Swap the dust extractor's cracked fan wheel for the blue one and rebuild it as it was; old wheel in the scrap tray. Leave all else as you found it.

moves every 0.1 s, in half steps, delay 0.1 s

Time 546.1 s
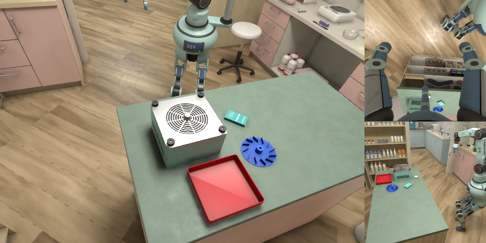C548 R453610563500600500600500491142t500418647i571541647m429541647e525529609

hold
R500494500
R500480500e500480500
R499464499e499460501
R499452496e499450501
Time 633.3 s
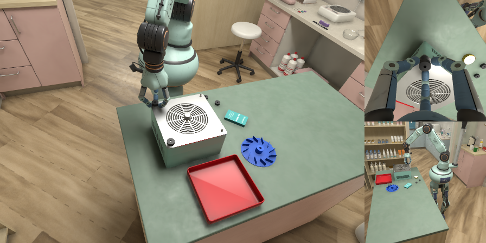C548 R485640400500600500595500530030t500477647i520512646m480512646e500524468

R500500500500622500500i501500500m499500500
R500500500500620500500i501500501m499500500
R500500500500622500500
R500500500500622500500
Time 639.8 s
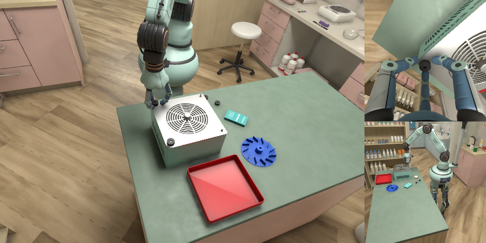C548 R485639400500600500540500408033t500475647i521512647m479512646e500524468

R500500500499620501500
R500500500499618501500
R500500500499618499500
R500500500499620499500
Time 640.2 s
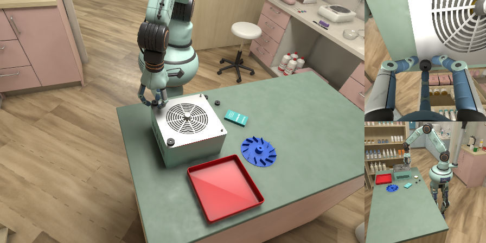C548 R485639400500600500453500412033t500475647i521512647m479512646e500524468

R500500500500620500500
R500500500500620500500
R500500500500622500500
R500500500500620500500
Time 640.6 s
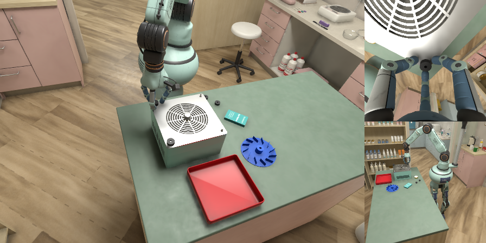C548 R485639400500600500402500482033t500475647i521512647m479512646e500524468

R500500500500618500500
R500500500500622500500
R500500500499620501500
R500500500499620501500
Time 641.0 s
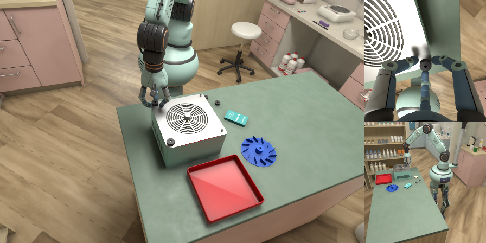C548 R485639400500600500432500573033t500475647i521512647m479512646e500524468

R500500500500620500500t500505500i495498500m504498500
R500500500500620500500
R500500500500592500500t500505500i495498500m504498500
R500500500500546500500t500505500i495497500m504498500
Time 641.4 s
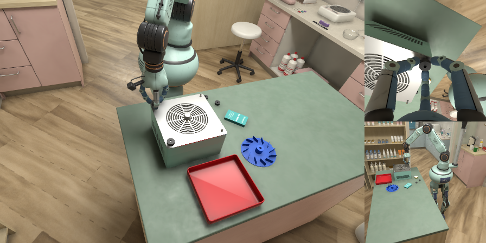C548 R485639400500600500496500600025t500480647i517510647m482511646e500524468

R500500500500512500500t500501500i495497500m504498500
Ri500500499m504497500
Rt500503499i497498499m501499500
R500500500500472500500t500509496i491495495m507496496
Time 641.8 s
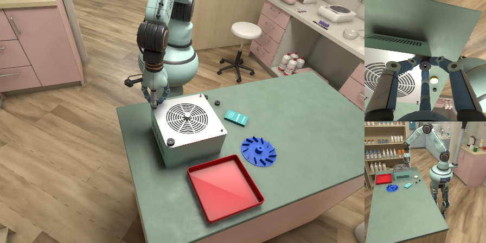C548 R485639400500600500499500600022t500480647i517509647m484509647e500524468

R500500500500426500500t500513495i486492493m511494494
R500500500500394500500t500511495m511494494
R500500500500382500500t500511496i487491493m512495494
R500500500500378500500t500511495i486489492m514494493
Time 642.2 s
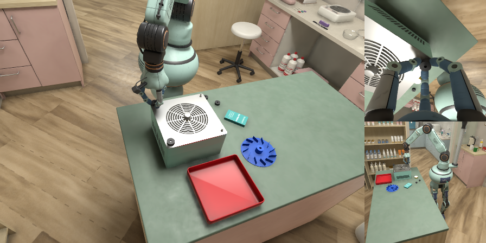C548 R485639400500600500437500578020t500482647i515510647m484508646e500524468

R500500500500380500500t500513494i484488490m516493491
R500500500500380500500m517493491
R500500500500380500500i484487490
R500500500500380500500
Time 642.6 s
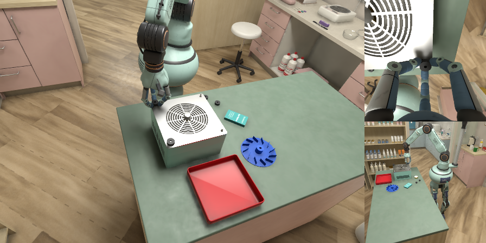C548 R485639400500600500401500488019t500483646i515510647m485508646e500524468

R500500500500380500500
R500500500500380500500
R500500500500380500500
R500500500501380501500
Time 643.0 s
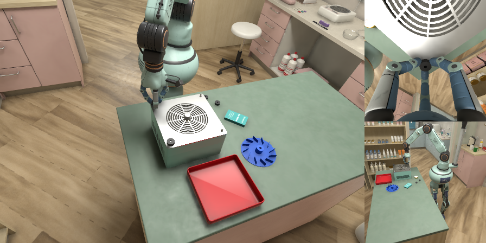C548 R485639400500600499438500422019t500483646i515510647m485508646e500523468

R503500500501378501500m517494491
R503500500501380499500
R501498501501380499500
R501500501500380500500
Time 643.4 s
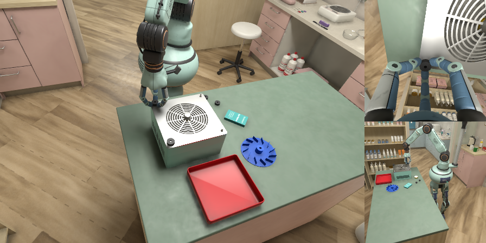C548 R485639400500600500522500402019t500483646i515510647m485508646e500524468

R503500500500378500500
R501498501500380500500
R501500501500382500500i485487491m518495491
R501500501500382500500
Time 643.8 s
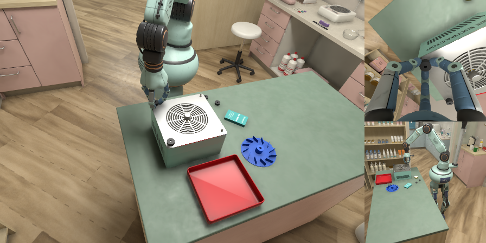C548 R485639400500600500590500457019t500482646i515510647m485508646e500524468

R501498501501380501500
R501500501501380501500
R501500501500380500500
R501500501500378500500t500507497i492493496m509497496
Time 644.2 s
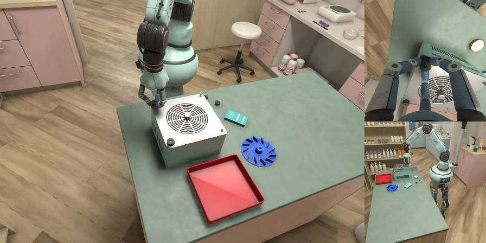C548 R485639400500600500590500544019t500482647i515509647m485509646e500524468

R500500503500380500500t500501500i499500500m499500500
R500500503500434500500t500498500i502501500m498501500
R501500501500530500500t500496500i504502500m497503500
R501500501500596500500t500494499i506503499m496504500
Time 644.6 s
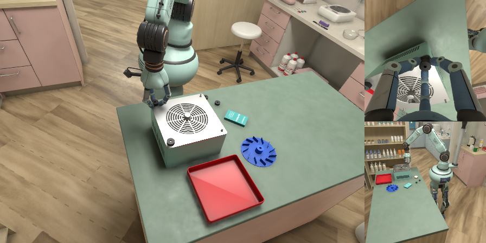C548 R485639400500600500566500575024t500479647i517510647m483509646e500523468

R500500500500618500500t500495499
R500500500500620500500i503501500
R500500500500618500500t500499500
R500500500500620500500t500501500
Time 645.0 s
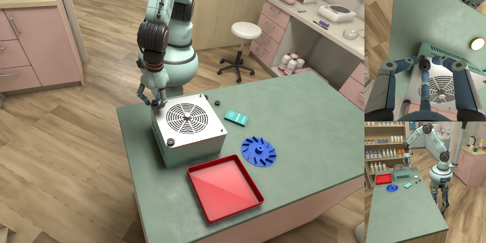C548 R485639400500600500600500497034t500475646i522512647m479512646e500524468

R500500500500620500500
R499500499500620500500
R499500499500620500500
R500500500500618500500
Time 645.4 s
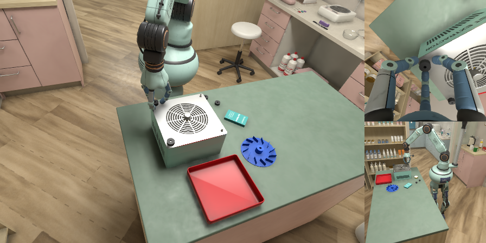C548 R485639400500600500560500420033t500476646i522512647m479512646e500524468

R500500500500622500500
R500500500499622501500
R500500500499620501500
R500500500500618500500t500504500i495497500m504498500
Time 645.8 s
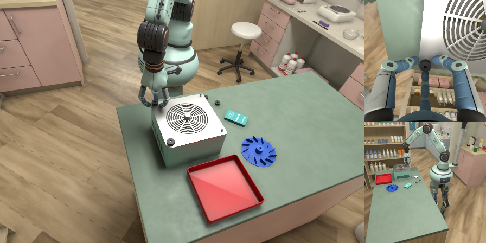C548 R485639400500600500475500403033t500476646i522512647m479512646e500524468

R500500500499620499500
R500500500499594499500m504498500
R500500500500546500500t500504501i495497500m504497500
R500500500500512500500t500504501i495497500m504497500
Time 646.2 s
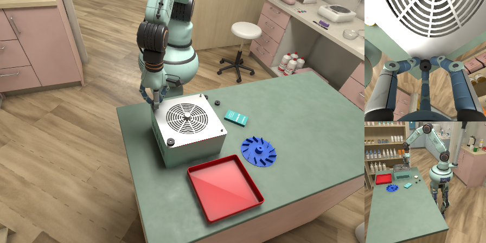C548 R485639400500600500422500438024t500480646i517509647m483510647e500524468

Rt500504500i499500499m504497500
Rt500502498i495498497m504498498
R500500500500472500500t500507496i489494494m510494494
R500500500500426500500t500511494i483491491m515491491
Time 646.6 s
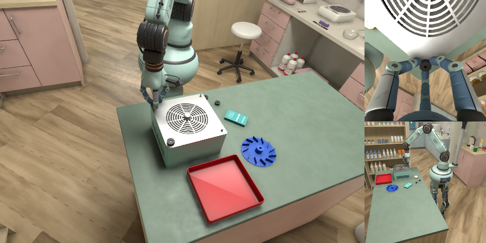C548 R485639400500600500426500432021t500482646i516509647m484509647e500524468

R500500500500392500500t500509496i487493494m512494494
R501498501500380500500t500509496i487493494m513494494
R500498500501378501500t500510496i486492493m514493493
R500500500501382501500t500511495i485491492m516492491
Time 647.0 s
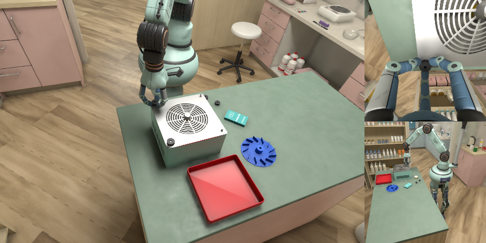C548 R485639400500600500501500400019t500482646i515508647m484509646e500524468

R500500500500380500500t500512495i484491491m517492491
R500498500500382500500t500512494
R500498500500380500500
R500500500500380500500
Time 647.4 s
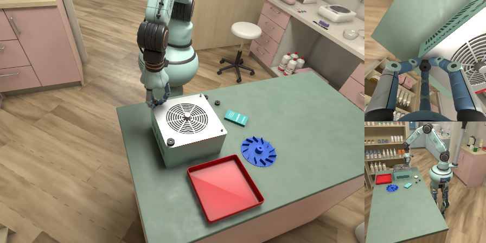C548 R485639400500600500579500439019t500482646i515508646m484508646e500523468

R500498500500382500500
R500498500501380501500
R501498499501380501500
R501496499500380500500
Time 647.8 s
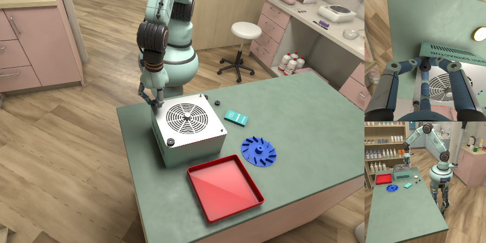C548 R485639400500600500598500522019t500482646i515508646m484508646e500524468

R500496500500378500500
R501496501500380500500
R501496501500406500500
R500498500500456500500
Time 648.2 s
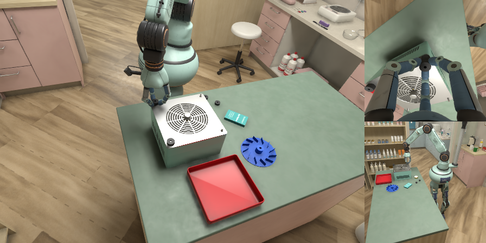C548 R485638400500600500549500587019t500482646i515507646m485509646e500523468

hold
hold
R500488500
R501478501500504500500
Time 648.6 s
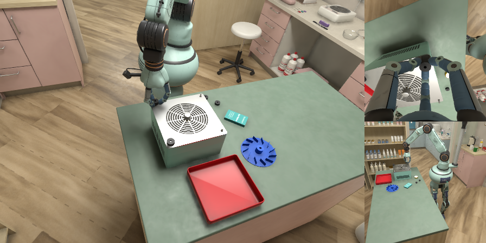C548 R485637400500600500545500589019t500483646i515507646m485509646e500523469

R500472508500520500500
R498470518500544500500
R493478531500574500500
R493488542500596500500
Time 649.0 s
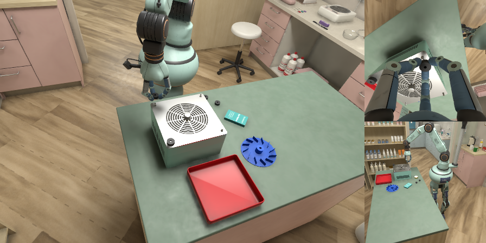C548 R484631405500600500578500563019t500483646i515507646m485509646e501519474

R489494551500606500500
R489498556500608500500i483493491m517491490
R489506556500610500500
R491518552501610499500
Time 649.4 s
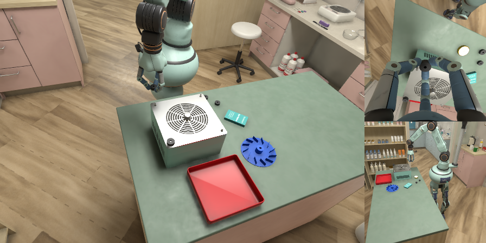C548 R482631416500600499600500498019t500483646i515508646m485509646e501515482

R491532544501610499500
R493544537500610500500
R496552528500610500500
R498554521500608500500
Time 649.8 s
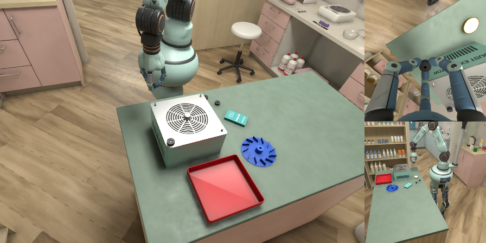C548 R481640424500600500567500426019t500483646i515508646m484509646e500515482

R498556515500610500500
R497556511500608500500
R497558508500608500500
R500562506500604500500
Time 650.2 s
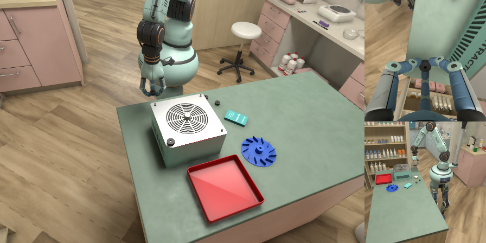C548 R480653427500600500492500400019t500483646i515508646m484509646e497519475

R501568504500574500500
R500574503500542500500
R499564501499518499500
R500548500
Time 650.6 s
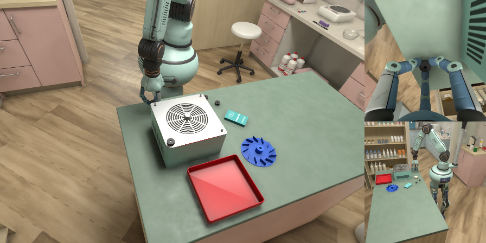C548 R480667427500600500455500411019t500483646i515508646m484509646e494527464

R501530501
R500518500t500509496i487495494m513493493
Rt500503499i496498498m505498498
Rt500499500i501500500m499500500
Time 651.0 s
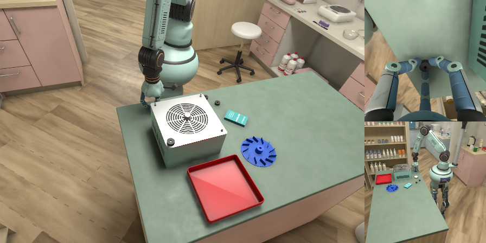C548 R480672427500600500455500411020t500482646i515508646m484509646e493530461

Rt500497500i503501500m498502500
Rt500495500i504502500m496503500
Rt500491500i508506500m493504500
Rt500494500i509506500m492505500
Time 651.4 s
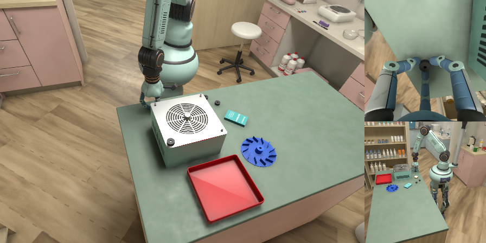C548 R480672427500600500455500411029t500477646i519510646m481511646e493530461

Ri508506500
hold
Ri500501500m499500500
Ri498499500
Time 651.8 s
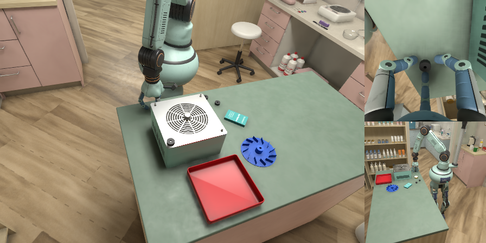C548 R480672427500600500455500411041t500473646i526515646m475515646e493530461

Ri497498500m501499500
hold
R500498500
R500488500m501500500
R500474500
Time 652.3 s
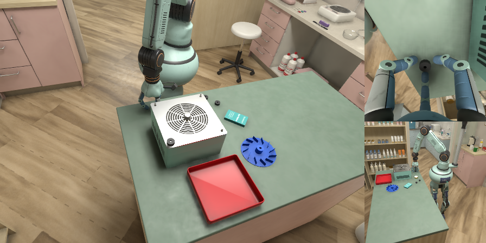C548 R480671427500600500455500411038t500473646i523513646m476514646e493529462

R501450501
R501426501500506500500
R501400499501532501500
R500384492501562501500t500502500i498499500m503498500
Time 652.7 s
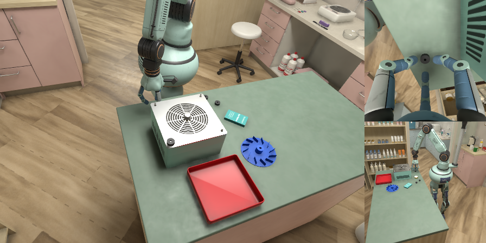C548 R480659427500600500451500413038t500473646i523513646m476514646e497520473

R507380475500582500500i496498499m504498499
R513388455500590500500i498499500m502498500
R521404426501594499500t500503499i495497498m504497498
R528426403501594499500t500499501i501500501m499500501
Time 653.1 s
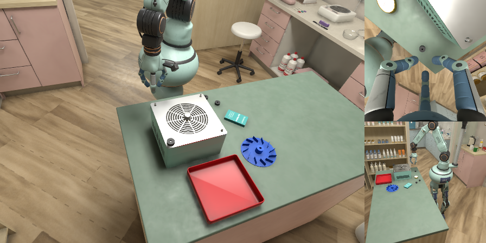C548 R483632418500600500407500464032t500476646i520512646m479512646e501514483

R533452388500594500500t500504499i495497498m505497498
R536470380500594500500t500509497i490494496m510494496
R535488378500592500500t500500501i501501501m499501501
R536498377497592500500
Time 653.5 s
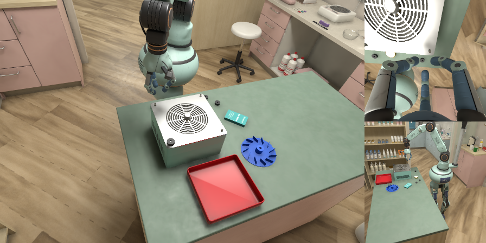C548 R489624396500600501403500525019t500481644i514508644m485508643e503522469

R536504377497592500500t500494502
R538506378497592500500i504502501
R536512380497592500500
R533520385497590500500
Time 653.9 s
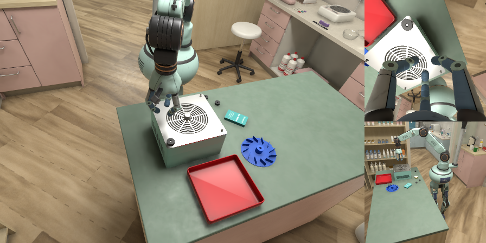C548 R498625367500600501448499585032t500476646i521512647m479512646e505540450

R522536423497570500500
R510546464499546499500
R503532489499524499500
hold
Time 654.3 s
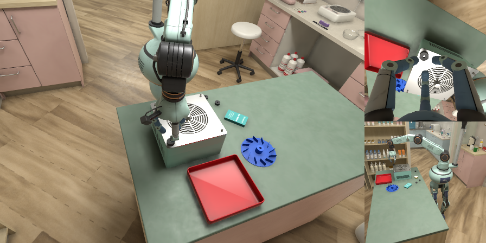C548 R501632356500600501482499598033t500476646i521512647m479512647e505554441

R500502500
hold
hold
R500518500
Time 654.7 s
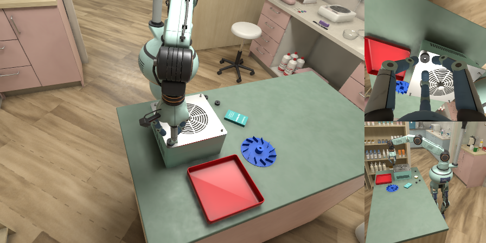C548 R501632356500600500484500599033t500476646i521512647m479512647e505554442

R501534499
R501538499
R500532500
R499518501
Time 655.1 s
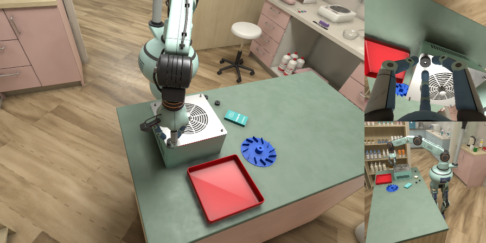C548 R501639356500600500483500599033t500476646i521512647m479512647e505556440

hold
R500500500
Rt500505500i496498500m504498500
hold
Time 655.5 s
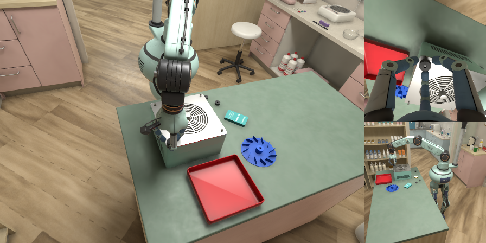C548 R501640356500600500483500599032t500476646i521512647m479512647e505556440

Ri496498500m504497500
Rt500505500i496498500m504497500
Rt500500501i496498500m504497500
Rt500499500i499500500m505498500
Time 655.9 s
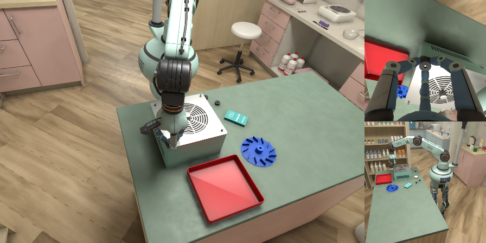C548 R501640356500600500483500599023t500480647i517510647m484509647e505556440

Rt500504498i496497498m504498498
Rt500510496i490494495m510495495
Rt500511495i487493493m511494493
Ri488493494
Rt500509496
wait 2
R500498500500450500500
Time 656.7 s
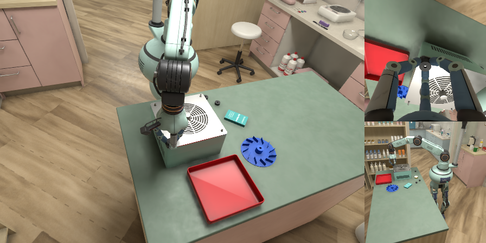C548 R501640356500600500483500599020t500482646i516509646m485509646e505556440

R500498500500400500500t500509496i488493494m511493494
R500498500500382500500t500510495i487492493m513493493
R500498500500382500500t500512495i486491492m514492492
R500498500500380500500t500513494i485490491m516491491
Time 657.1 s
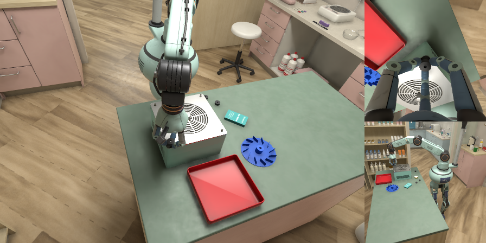C548 R501640356500600500412500548020t500482646i516509646m485508646e505556440

R500498500500378500500
R500498500500378500500
R500498500500378500500
R500498500500378500500
